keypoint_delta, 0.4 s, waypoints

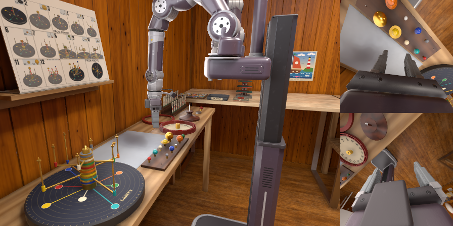R 309 129 1470, 0 100 0, 75 0 67, 94. L -68 292 956, 0 100 -1, 16 -1 -99, 47. Base. Camera 426, 0 24 97, 100 0 0

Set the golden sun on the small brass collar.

R501500500499500501499500501 L565551575523500506477499499 B500500500
